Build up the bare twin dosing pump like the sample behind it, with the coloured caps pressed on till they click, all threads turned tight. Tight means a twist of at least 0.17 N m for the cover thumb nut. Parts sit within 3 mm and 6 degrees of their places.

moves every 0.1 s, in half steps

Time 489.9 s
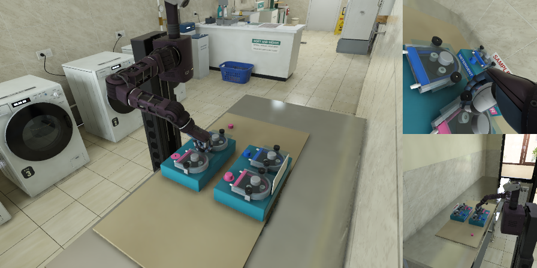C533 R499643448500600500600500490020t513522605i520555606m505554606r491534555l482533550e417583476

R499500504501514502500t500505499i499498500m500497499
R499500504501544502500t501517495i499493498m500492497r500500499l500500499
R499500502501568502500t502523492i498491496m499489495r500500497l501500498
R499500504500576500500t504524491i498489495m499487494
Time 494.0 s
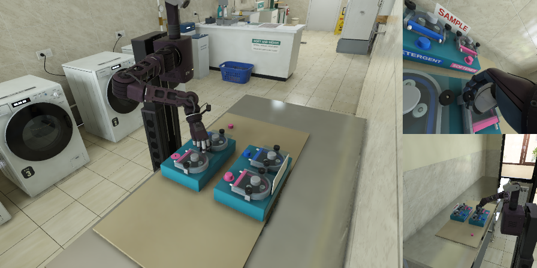C533 R499643448500600501536501407012t503528603i521549604m503555605r492534548l482534544e424581472

Rt520528487i497493497l500501499
Rt514520493i497494498m501488495
Rt504506499i499498500m501496499l500500501
Rt499499500i500501500m500501500l500499501
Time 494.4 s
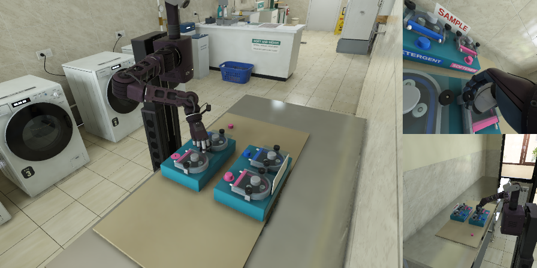C533 R499643448500600501536501407013t504527603i521550604m504556605r491535547l482535543e424581472

Rt499497500i500503500m499503500
R495498497t501494500i500506500m499505500r500500501
R495498497498502501500t506491501i500510501m500506500r501498502l501499503
Rt508493501i498509501m501502500r500499505
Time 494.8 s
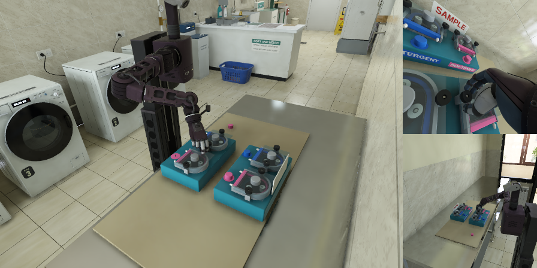C533 R498643447500600500535500406025t504521604i522556604m503561606r491534549l482534544e424581472

Rt507497501i498504501m502499500
Rt504500500r500500503
Rt502501500m501499500r500500502l500500501
R501492502t501499500i500501500m500502500r500500502l500500501
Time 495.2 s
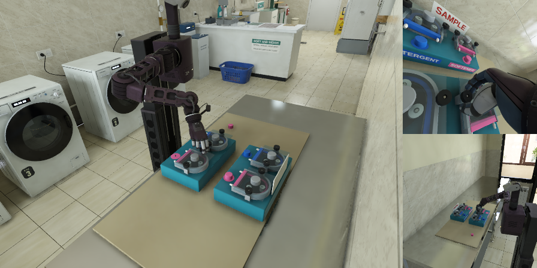C533 R498643448500600500535500406030t512518604i520560605m505560606r492533553l482533547e424581472

R497468497500498500500t501498500i500502500m500502500l500500501
R488446480500492500500r500500502l500500501
R463454442500474500500l500500501e449504526
R442478410500460500500l500500501e440512531
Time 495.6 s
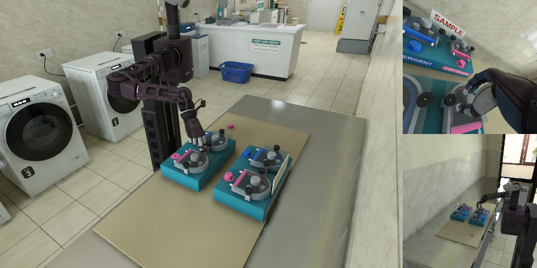C533 R494635440500600500546501411033t512516604i520562605m505562606r492533555l482533549e419581475

R436504401500456500500l500500501e453510525
R446520415500462500500
R466530445498472501500l501500501
R484532473498480501500t500501500i500499500m500499500
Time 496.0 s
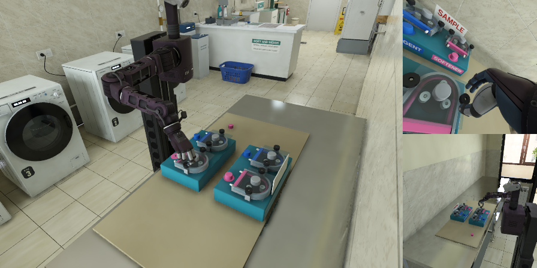C533 R484638425500600501564501423033t512516604i520562605m505562606r492534555l482533549e413582478

R504528501t501506500i500497500m500496499r500500499
R515520517t500501500i500499500m500499500r500501500
R512510528t501506499i500497499m500497499r500500499
R499502525t500498500i500501500m500501500r500500501
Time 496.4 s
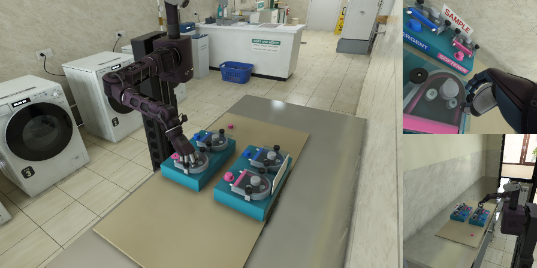C533 R486643428500600501568500426026t513521604i520559605m505559605r492534555l482533550e414582478

R467498494i500501500
R450500460
R473500447
R517500462i499497500
